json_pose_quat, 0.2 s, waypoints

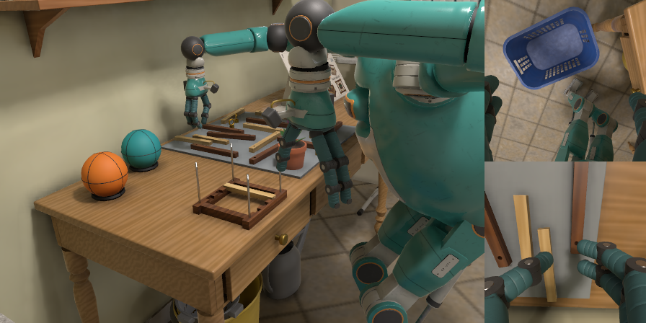R 608 -274 100, -1 -1 -100, 43 90 -1, 24, tips 0 -21 145, 12 20 147, -12 20 147. L 310 423 219, 0 0 -100, 56 -83 1, 126, tips 0 75 145, 12 -74 147, -12 -74 147. Base. Camera 359 1049 514, 8 -92 -39, -100 -7 -5
{"right": {"position": [0.608, -0.274, 0.100], "rotation": [0.003, -0.219, -0.976, 0.004], "gripper": 0.024, "thumb": [0.000, -0.021, 0.145], "index": [0.012, 0.020, 0.147], "middle": [-0.012, 0.020, 0.147]}, "left": {"position": [0.310, 0.423, 0.219], "rotation": [0.003, 0.956, 0.293, 0.001], "gripper": 0.126, "thumb": [0.000, 0.075, 0.145], "index": [0.012, -0.074, 0.147], "middle": [-0.012, -0.074, 0.147]}, "base": [0.000, 0.000, 0.000]}

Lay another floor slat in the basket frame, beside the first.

{"right": {"position": [0.625, -0.311, 0.085], "rotation": [-0.001, -0.218, -0.976, 0.006], "middle": [-0.012, 0.019, 0.147]}, "left": {"position": [0.310, 0.424, 0.219]}}
